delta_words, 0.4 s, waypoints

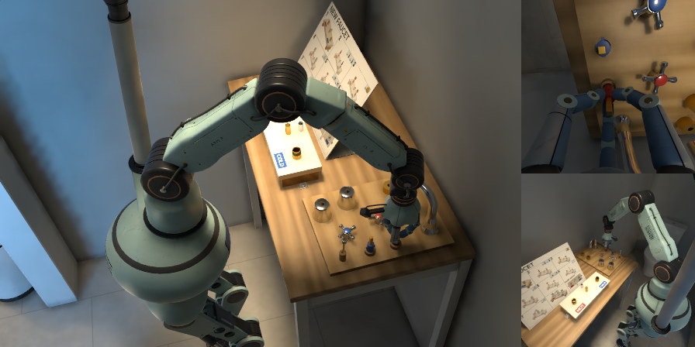R 239 1257 871, 0 100 0, 37 0 93, 12, tips 0 -13 146, 13 8 146, -11 7 147. Base. Camera 1323, -7 75 66, 100 9 0

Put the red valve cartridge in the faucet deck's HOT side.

R left 30 up 45 away 50 ccw 1 close 11t500515492i480488487m520488486 B500500500
